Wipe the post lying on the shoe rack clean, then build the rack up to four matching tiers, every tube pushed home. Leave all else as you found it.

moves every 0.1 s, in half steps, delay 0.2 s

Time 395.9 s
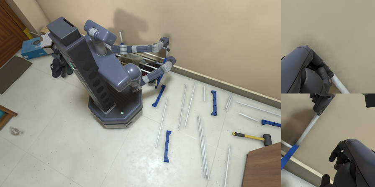C561 R549803491515594531541466585018t517524606i517570607m506543574r490540566l478539559e470801432 L546792540532588536459547422000t521456580i517452625m507457574r490460566l478462560e443777513

L498516501i505513493
L497518500
L493526498i504511494
L490534497i503507496
L489542498i502506497
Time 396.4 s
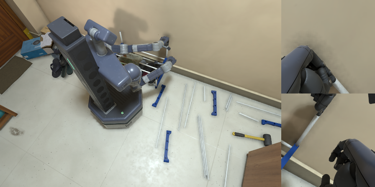C561 R549803491515594531541466585018t517524606i517570607m506543574r490540566l478539559e470801432 L547791540530589535459545421000t521457581i519463620m507457574r490460566l478462560e444776514

L490548500i502505498
L490552500i500502499
L491554502i500505498
L491556502
L491558502i500506497
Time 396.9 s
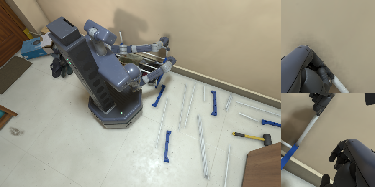C561 R549803491515594531541466585018t517524606i517570607m506543574r490540566l478539559e470801432 L546792540532588536459547422000t521457581i518455623m507457574r490460566l478462560e443777513

L491560502
L492562503i501510496
Li502516494
Li503519493
Li503520493
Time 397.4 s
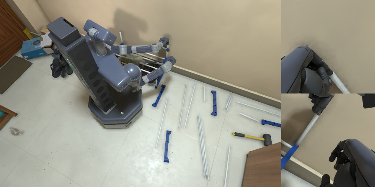C561 R549803491515594531541466585018t517524606i517570607m506543574r490540566l478539559e470801432 L546793540533587537459548422000t521456580i516443627m507457574r490460566l478462560e442778513

Li504521492
Li504522492
Li505522492
L493544500i505523491
L496530495i505522491
L499522496i505520492
L502516499
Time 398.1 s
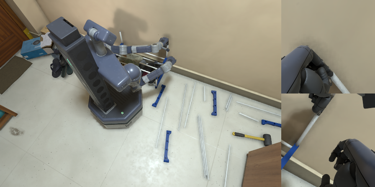C561 R549803491515594531541466585018t517524606i517570607m506543574r490540566l478539559e470801432 L546792539533587537459548422000t521456580i517449626m507457574r490460566l478462560e442778513

hold
Li504513494
L493522498i503511494
L492530499i503510495
L492538499i503510495
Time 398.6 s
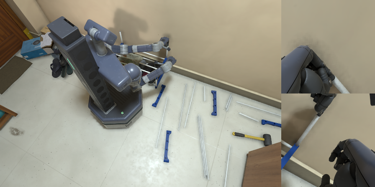C561 R549803491515594531541466585018t517524606i517570607m506543574r490540566l478539559e470801432 L547791539530589535459545421000t521457581i518458622m507457574r490460566l478462560e444776513

L490546497i502508496
L490550497i502508496
L492554499i502508496
L492558499i501508496
L490560500i501509496
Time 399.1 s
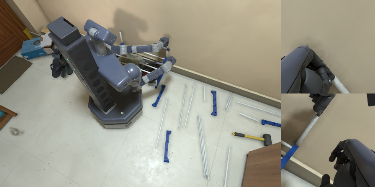C561 R549803491515594531541466585018t517524606i517570607m506543574r490540566l478539559e470801432 L546792539532588536459547422000t521457580i518455623m507457574r490460566l478462560e443777513

L491560502
L492562503i503517494
hold
Li504521492
Li503518493
